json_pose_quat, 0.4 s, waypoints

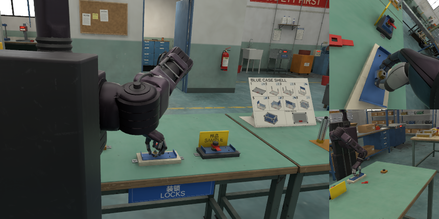R 470 -188 36, 0 0 -100, 7 -100 0, 25, tips 13 21 104, 20 59 105, 6 58 105, -9 36 47, -18 35 43. Base. Camera -447 -227 504, 95 1 -30, 3 -100 5
{"arm": {"position": [0.470, -0.188, 0.036], "rotation": [0.001, 0.999, 0.033, 0.001], "gripper": 0.025, "thumb": [0.013, 0.021, 0.104], "index": [0.020, 0.059, 0.105], "middle": [0.006, 0.058, 0.105], "ring": [-0.009, 0.036, 0.047], "little": [-0.018, 0.035, 0.043]}, "base": [0.000, 0.000, 0.000]}

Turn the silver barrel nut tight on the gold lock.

{"arm": {"position": [0.470, -0.189, 0.037], "rotation": [0.002, 0.910, 0.415, 0.000], "gripper": 0.037, "thumb": [0.013, 0.014, 0.104], "index": [0.020, 0.064, 0.105], "middle": [0.006, 0.064, 0.105], "ring": [-0.009, 0.035, 0.052], "little": [-0.018, 0.033, 0.047]}}
